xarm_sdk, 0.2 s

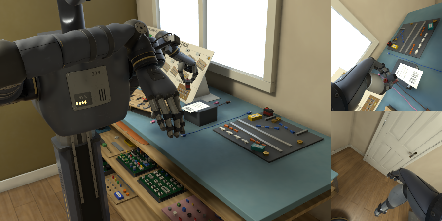R 435 73 1168, 0 0 -100, 100 0 0, 96, tips 15 -12 123, 21 106 124, 4 106 125, -13 107 122, -28 104 102. L -210 584 992, 0 0 -100, -50 -87 0, 16, tips 15 -31 124, 23 -61 126, 6 -62 125, -10 -43 56, -22 -42 51. Base. Camera 1126 -339 1544, -79 47 -40, 53 85 -5
right.set_servo_cartesian([434.9, 72.6, 1168.0, -180.0, 0.0, 90.0])
right.set_gripper_position(850)
right.move_thumb(14.9, -12.0, 123.1)
right.move_index(21.1, 105.7, 124.2)
right.move_middle(3.9, 106.3, 125.3)
right.move_ring(-12.6, 106.7, 121.6)
right.move_little(-28.2, 104.4, 102.2)
left.set_servo_cartesian([-209.5, 583.7, 991.7, -179.8, -0.1, -29.8])
left.set_gripper_position(137)
left.move_thumb(15.1, -30.8, 124.4)
left.move_index(23.3, -61.1, 125.8)
left.move_middle(6.5, -61.5, 125.1)
left.move_ring(-10.1, -43.2, 55.8)
left.move_little(-21.9, -41.6, 51.2)
base.move(0.0, 0.0, 0.0)

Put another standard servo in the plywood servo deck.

right.set_servo_cartesian([434.7, 72.7, 1168.1, -180.0, 0.0, 90.0])
left.set_servo_cartesian([-209.6, 583.7, 991.8, -179.8, -0.1, -29.8])
left.set_gripper_position(5)
left.move_thumb(16.2, -42.6, 121.3)
left.move_index(22.3, -54.8, 123.8)
left.move_middle(5.8, -56.4, 122.8)
left.move_ring(-10.4, -42.7, 55.9)
left.move_little(-21.4, -41.2, 51.6)
base.move(-59.8, 0.0, 0.0)
